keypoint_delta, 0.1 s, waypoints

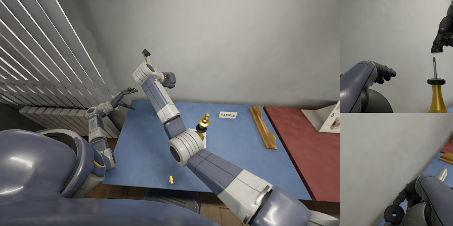R -23 418 527, -17 82 55, 96 0 29, 21, tips 16 22 124, 15 69 126, 6 45 63, -11 43 57, -22 42 51. L -223 531 494, 86 45 25, -18 71 -68, 96, tips 15 12 123, 21 -106 124, 4 -106 125, -13 -107 122, -28 -104 102. Base. Head 16 53. Camera 1474, 0 81 59, 100 0 0

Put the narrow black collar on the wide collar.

R486504501513501505484501496t500509499i501492498m500499500r500500500l500500500 L500499500500501500500502501 B500500500 E499498
